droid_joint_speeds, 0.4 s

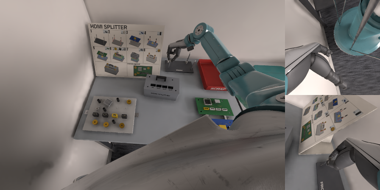R joints 39 44 -12 63 69 -69 -32, 550 -441 946, -4 13 -99, 93 36 0, 1, tips 16 36 124, 16 59 125, 7 45 63. L joints -34 10 -6 80 9 -49 3, -22 257 596, -71 0 -70, -70 3 71, 96, tips 15 12 123, 21 -106 124, 4 -106 125. Torso joints 388. Base. Head -26 57. Camera 106 -30 1430, 49 -23 -84, -43 -90 0

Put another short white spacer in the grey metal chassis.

[-0.02, -0.14, -0.01, -0.33, 0.01, 0.21, -0.28, 1.00, 0.000, 0.000, 0.000, 0.000, 0.000, 0.000, 0.000, 0.000, 0.000, 0.00, 0.00, 0.00, 0.00, 0.00, 0.00, 0.00, 0.00, 0.000, 0.000, 0.000, 0.000, 0.000, 0.000, 0.000, 0.000, 0.000, 0.000, 0.000, 0.000, 0.000, 0.00, 0.00]
